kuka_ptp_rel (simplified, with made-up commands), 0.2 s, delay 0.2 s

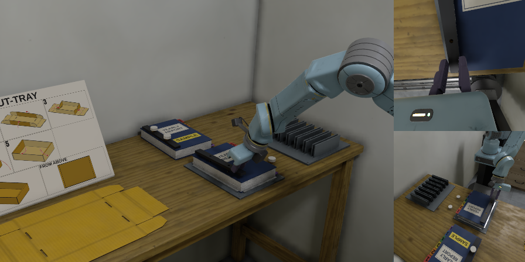R joints -45 52 -37 96 52 25 144, 657 208 876, 44 3 -90, 7 -100 0, 21. Torso joints 515. Base. Camera -179 1120 1531, 68 -60 -41, -65 -76 3

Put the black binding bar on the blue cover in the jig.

PTP_REL {A1 0.41, A2 0.20, A3 0.95, A4 0.32, A5 1.32, A6 -1.62, A7 -0.66}
GRIP(0.0)
